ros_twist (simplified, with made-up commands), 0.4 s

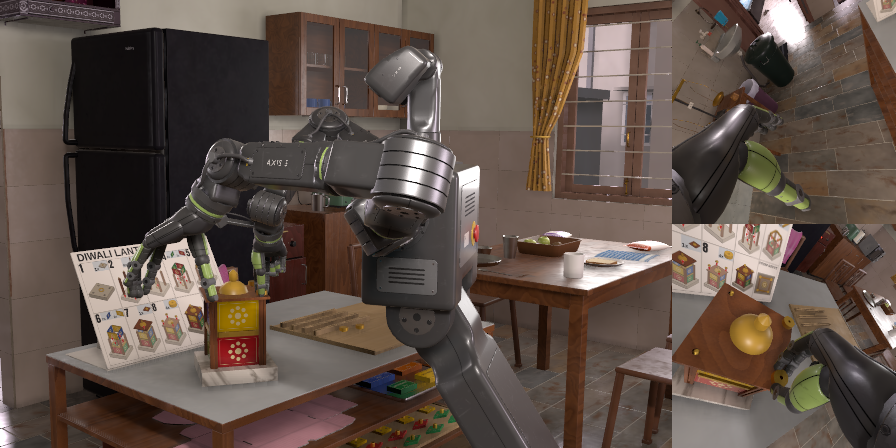R 419 -160 209, 1 0 -100, 39 -92 0, 15, tips 15 31 124, 24 61 125, 6 62 125, -10 40 64, -21 39 58. L 314 400 325, 0 0 -100, -100 0 0, 96, tips 15 12 123, 21 -106 124, 4 -106 125, -13 -107 122, -28 -104 102. Base. Camera -273 1419 574, 31 -94 -12, -95 -31 1

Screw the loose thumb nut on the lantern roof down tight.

right_twist: {linear: {x: -0.002, y: -0.004, z: 0.001}, angular: {x: 0.00, y: 0.00, z: -0.75}}
right_gripper: {position: 0.000}
right_thumb: {thumb_x: 0.000, thumb_y: -0.011, thumb_z: 0.006}
right_index: {index_x: -0.001, index_y: 0.004, index_z: 0.002}
right_middle: {middle_x: -0.001, middle_y: 0.003, middle_z: 0.001}
right_ring: {ring_x: 0.000, ring_y: 0.000, ring_z: -0.011}
right_little: {little_x: 0.001, little_y: 0.000, little_z: -0.006}
left_twist: {linear: {x: 0.000, y: 0.000, z: 0.000}, angular: {x: 0.00, y: 0.00, z: 0.00}}
left_gripper: {position: 0.096}
left_thumb: {thumb_x: 0.000, thumb_y: 0.000, thumb_z: 0.000}
left_index: {index_x: 0.000, index_y: 0.000, index_z: 0.000}
left_middle: {middle_x: 0.000, middle_y: 0.000, middle_z: 0.000}
left_ring: {ring_x: 0.000, ring_y: 0.000, ring_z: 0.000}
left_little: {little_x: 0.000, little_y: 0.000, little_z: 0.000}
cmd_vel: {linear: {x: 0.000, y: 0.000}, angular: {z: 0.000}}
